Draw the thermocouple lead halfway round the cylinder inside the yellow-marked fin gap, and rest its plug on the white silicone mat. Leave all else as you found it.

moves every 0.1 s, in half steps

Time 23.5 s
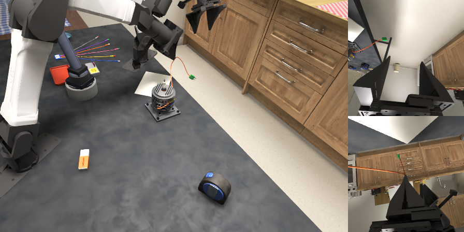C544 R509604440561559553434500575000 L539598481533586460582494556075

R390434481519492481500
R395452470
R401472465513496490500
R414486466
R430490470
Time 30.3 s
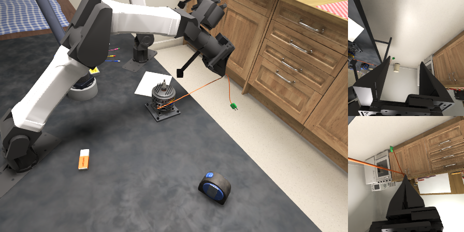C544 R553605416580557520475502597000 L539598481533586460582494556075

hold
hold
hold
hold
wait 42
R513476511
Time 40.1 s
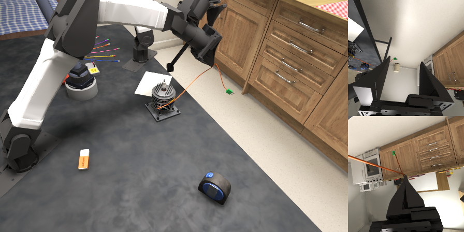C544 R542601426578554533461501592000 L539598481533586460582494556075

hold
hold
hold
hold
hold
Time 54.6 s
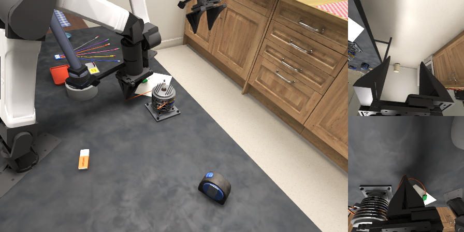C544 R471627403503599517422492562000 L539598481533586460583494556075

R524526401444462466500
R526520416455462464500
R515510437465470474500
hold
hold
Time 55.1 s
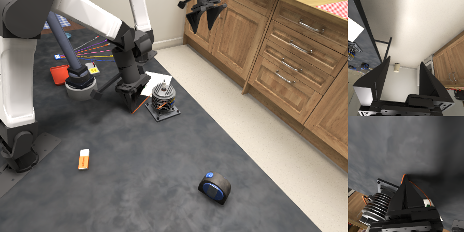C544 R478632390527596494414527543000 L539598481533586460583494556075

hold
R483502475
hold
hold
R486502485493500507500
R492502491496500505512
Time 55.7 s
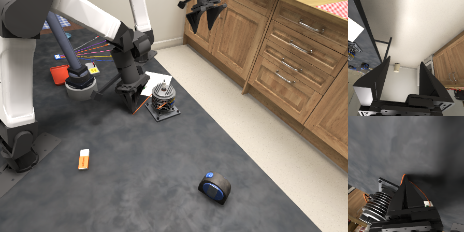C544 R478632390529595492414530541000 L539598481533586460583494556075

R493502493498500504500
hold
hold
hold
R484498493
R484488493498500508503
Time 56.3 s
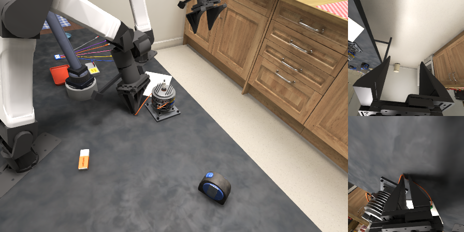C544 R479631390531595492414531540012 L539598481533586460583494556075

R484472493501500509500
R486454492504502510525
R482426485517508513500
R471402476531514521533
R454388460546518528500
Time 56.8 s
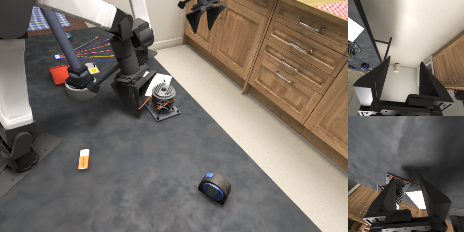C544 R479622388528596498414526545058 L539598481533586460583494556075

R437388452551520534500
R434418461543514532500
R443454476528506527500
hold
hold
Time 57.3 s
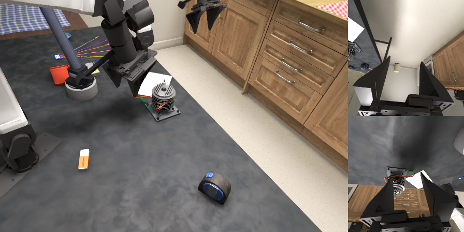C544 R475606385521595525417504555069 L539598481533586460583494556075

hold
hold
hold
hold
hold
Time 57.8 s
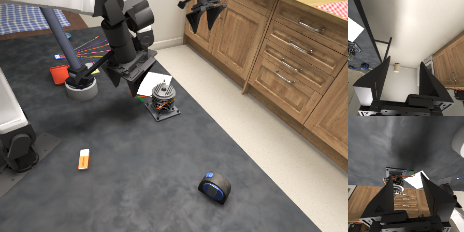C544 R474606386519595526416502555069 L539598481533586460583494556075

hold
hold
hold
hold
hold
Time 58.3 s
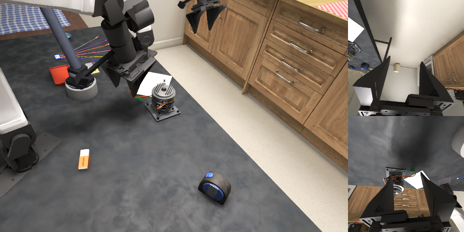C544 R474606386519595526416502555069 L539598481533586460583494556075

hold
R468506468
R464514468482502513500
R460528468476502515500
R454548474470502512500
R453568477463502509500
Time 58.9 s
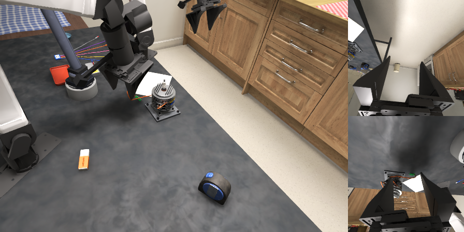C544 R472609386517596524415502553069 L539598481533586460583494556075

R456580485458502504500
R461584491456502501500
R472580496458502500500
R480570498462502500500
R489552497471502502500
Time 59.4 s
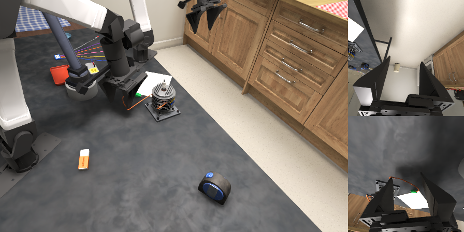C544 R468625390518598504412514546069 L539598481533586460583494556075

R494534499477502505500
R506510506486502504500
R513488513495500503500
R507460512508498502500
R498434508517498501500
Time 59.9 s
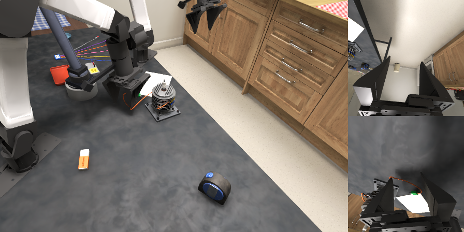C544 R471626393518598500412516546069 L539598481533586460583494556075

R491408508525498503500
R490396511531498505500
R491418508525498506500
R488450503
hold
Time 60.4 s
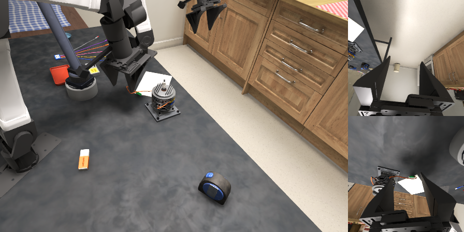C544 R471610395519597516413509548069 L539598481533586460583494556075

hold
hold
hold
hold
R487506489497474507497
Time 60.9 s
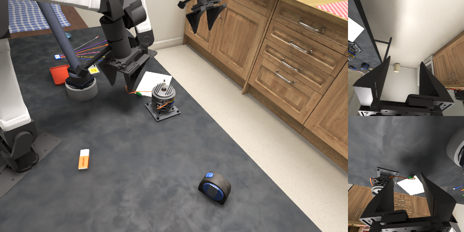C544 R470610395518597516412508548069 L539598481533586460583494556075

R476516480494448509500
R464526468488418512497
R458532462484392512500
R465534463484376512497
R476532468484366512500
